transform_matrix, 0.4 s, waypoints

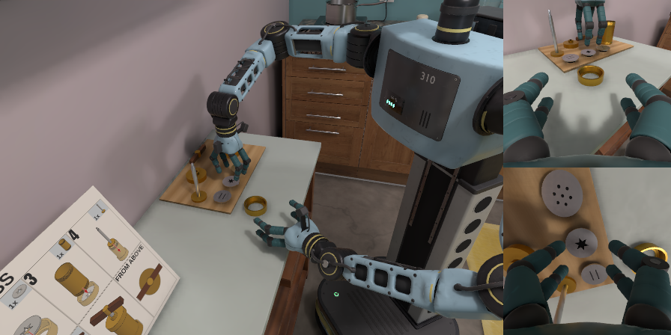R 465 -298 70, 0 1 -100, -53 85 1, 52, tips 19 -34 131, 19 34 131, -19 34 131, -19 -34 131. L 420 -56 63, 20 -96 -19, -98 -20 0, 95, tips 19 55 131, 19 -56 131, -19 -56 131, -19 55 131. Base. Camera 672 512 694, -26 -76 -60, -93 36 -6
right matrix: -0.850 -0.526 -0.002 0.465 -0.526 0.850 0.008 -0.298 -0.002 0.008 -1.000 0.070; gripper: 0.052; thumb: 0.019 -0.034 0.131; index: 0.019 0.034 0.131; middle: -0.019 0.034 0.131; ring: -0.019 -0.034 0.131
left matrix: 0.035 -0.979 0.200 0.420 -0.192 -0.202 -0.960 -0.056 0.981 -0.005 -0.195 0.063; gripper: 0.095; thumb: 0.019 0.055 0.131; index: 0.019 -0.056 0.131; middle: -0.019 -0.056 0.131; ring: -0.019 0.055 0.131
base: 0.000 0.000 0.000

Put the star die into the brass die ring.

right matrix: -0.845 -0.535 0.001 0.465 -0.535 0.845 0.005 -0.303 -0.003 0.004 -1.000 0.061; gripper: 0.053
left matrix: 0.035 -0.984 0.176 0.412 -0.169 -0.180 -0.969 -0.061 0.985 0.004 -0.172 0.063; thumb: 0.019 0.056 0.131; ring: -0.019 0.056 0.131
